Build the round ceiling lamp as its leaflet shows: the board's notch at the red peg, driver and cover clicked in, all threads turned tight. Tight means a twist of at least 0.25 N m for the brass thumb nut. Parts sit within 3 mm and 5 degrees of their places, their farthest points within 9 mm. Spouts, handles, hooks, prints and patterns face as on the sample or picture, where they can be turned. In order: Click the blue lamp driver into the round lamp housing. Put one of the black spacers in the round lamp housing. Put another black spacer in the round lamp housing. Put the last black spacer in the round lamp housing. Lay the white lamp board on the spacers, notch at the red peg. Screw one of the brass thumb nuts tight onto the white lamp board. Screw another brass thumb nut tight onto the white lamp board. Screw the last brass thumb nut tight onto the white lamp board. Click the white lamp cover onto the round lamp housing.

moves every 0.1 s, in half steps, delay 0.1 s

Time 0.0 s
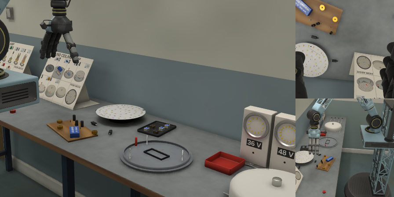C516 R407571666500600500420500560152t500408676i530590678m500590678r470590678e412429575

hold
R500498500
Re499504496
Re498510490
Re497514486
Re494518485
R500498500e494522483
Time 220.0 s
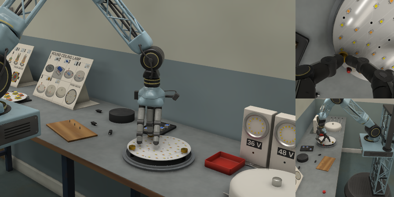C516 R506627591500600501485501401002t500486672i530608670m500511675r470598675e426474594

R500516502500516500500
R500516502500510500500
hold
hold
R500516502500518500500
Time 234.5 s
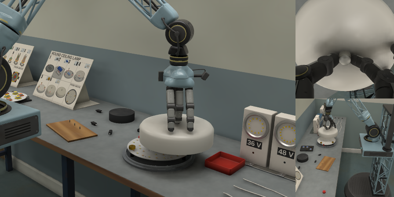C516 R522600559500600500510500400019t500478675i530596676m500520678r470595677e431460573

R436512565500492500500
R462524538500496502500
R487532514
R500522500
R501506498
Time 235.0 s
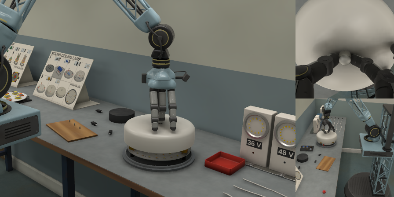C516 R513606568500600500513500401019t500478675i530596676m500520678r470595677e426459575

hold
hold
R500508502
R500518502502500500500
R500526502
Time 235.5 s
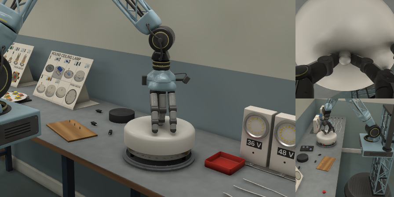C516 R513608569500600500513500401019t500478675i530596676m500520678r470595677e428461576

R502530500
R500532500
R500532500e516518515
R500524498
R500518500
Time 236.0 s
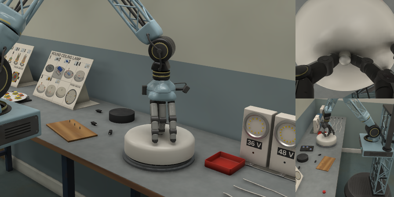C516 R514617568500600501513501401019t500478675i530596676m500520678r470595677e433465579

R500512500
R500510500
R500506500
hold
hold
R500508500
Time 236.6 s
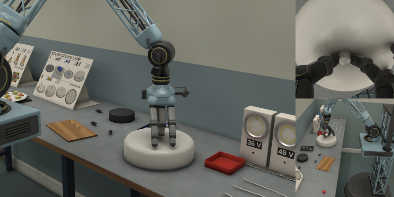C516 R513619569500600501513501401019t500478675i530596676m500520678r470595677e434466579

R500514500
R502520500
R502526500
R500530500
R502532500
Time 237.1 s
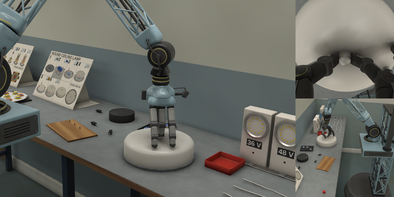C516 R513620569500600501513501401019t500478675i530596676m500520677r470595677e435466579

R502532500
hold
R502522500
R502512500
R502504500
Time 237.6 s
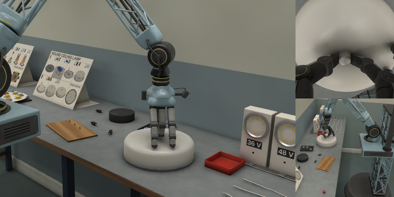C516 R513620569500600502513502401019t500478675i530596676m500520676r470595677e435466579

R502496500
R502492500
R502490500
R502490500
R502490500
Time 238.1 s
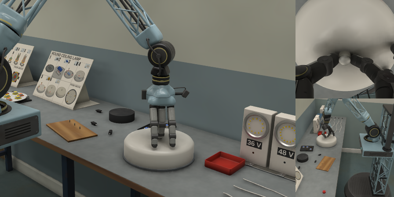C516 R513619569500600501513501401019t500478675i530596676m500520677r470595677e434466579

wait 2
R502492500t500511496m500484494
Rt500500499m500499500
Rt500499500m500501500
hold
Rt500500499m500500499
Rt500499500m500500499
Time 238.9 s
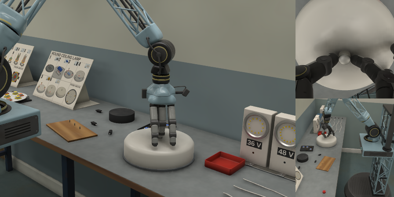C516 R514618569500600501513501401024t500475676i530596676m500522678r470595677e434466579

Rt500495500i500502499m500505500r500502499
Rt500491500i500515492m500510500r500515491
Rt500490500i500520489m500511500r500517491
Rt500493500i500519488m500507500r500516490
Rt500497500i500513490r500515489
Ri500509492r500512490
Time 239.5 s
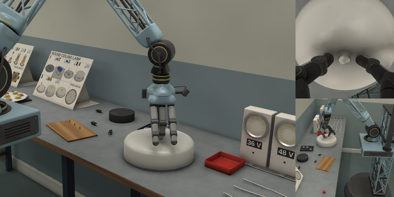C516 R514618568500600501513501401044t500465676i530617663m500533678r470615665e434466579

R500488500i500507494r500509493
R500468500r500505496
R500448500
R498438500
R500440500
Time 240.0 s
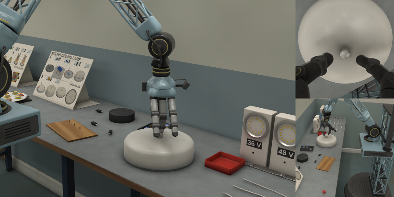C516 R514610568500600501513501401045t500465676i530624657m500533678r470624657e430463577

R500448500
R500466500
R500484498
hold
hold
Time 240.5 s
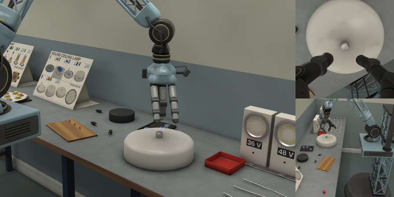C516 R514601568500600501513501401045t500465676i530625657m500533678r470624657e424458574

hold
hold
hold
hold
hold
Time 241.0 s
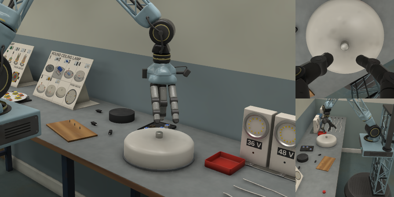C516 R514601568500600501513501401045t500465676i530625657m500533678r470624657e424458574

hold
hold
hold
hold
hold
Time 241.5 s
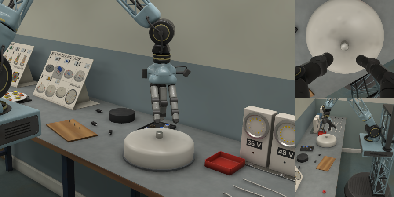C516 R514601568500600501513501401045t500465676i530625657m500533678r470624657e424458574

done
